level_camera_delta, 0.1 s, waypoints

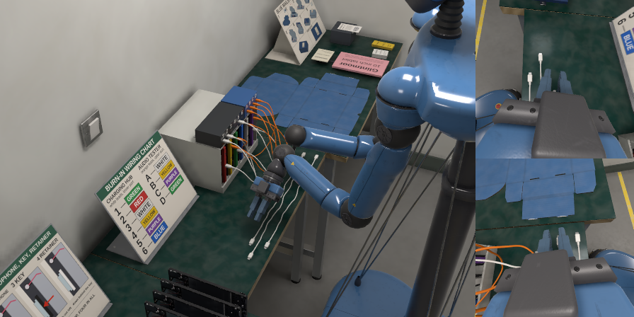R 248 1316 1786, 24 64 73, 95 1 -32, 17. L 46 1304 1355, -45 64 -62, -81 0 58, 17. Base. Camera 1395, 0 62 79, 100 1 0

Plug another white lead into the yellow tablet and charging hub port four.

R498505496499511500501 L496517481500480500500 B500500500
